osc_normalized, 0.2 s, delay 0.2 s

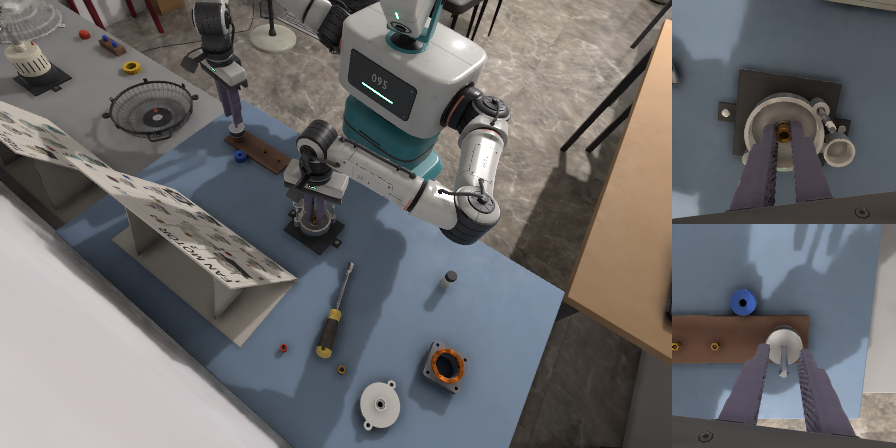R 392 -292 1049, 0 0 -100, 0 -100 0, 30. L 436 85 1007, -1 0 -100, 43 -90 -1, 14. Base. Camera 757 398 1715, -41 -32 -85, -70 71 8

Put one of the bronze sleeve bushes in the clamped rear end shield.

[0.000, 0.001, -0.005, 0.000, 0.000, 0.000, 0.52, 0.000, -0.001, -0.061, 0.001, -0.006, 0.001, 1.00, 0.000, 0.000, 0.000]
